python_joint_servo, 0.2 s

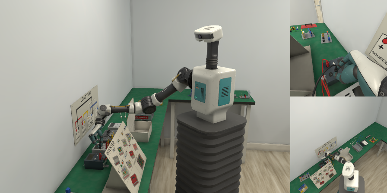R joints 29 38 59 77 -71 -20, 522 -418 121, -6 55 -83, 99 11 0, 1, tips 15 35 124, 16 57 126, 7 45 63, -11 43 56, -22 42 51. Torso joints 451. Base. Camera 1105 1036 920, -52 -80 -30, -84 54 -1
arm.servo_j([0.503, 0.671, 1.021, 1.339, -1.244, -0.358])
arm.gripper.move(0.001)
arm.move_thumb(0.015, 0.035, 0.124)
arm.move_index(0.016, 0.057, 0.126)
arm.move_middle(0.007, 0.045, 0.063)
arm.move_ring(-0.011, 0.043, 0.056)
arm.move_little(-0.022, 0.042, 0.051)
torso.move(0.451)
base.move(0.000, 0.000, 0.000)

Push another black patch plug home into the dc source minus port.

arm.servo_j([0.476, 0.661, 1.062, 1.331, -1.229, -0.333])
arm.gripper.move(0.000)
arm.move_thumb(0.017, 0.044, 0.121)
arm.move_index(0.018, 0.048, 0.123)
arm.move_middle(0.006, 0.045, 0.063)
arm.move_little(-0.021, 0.042, 0.051)
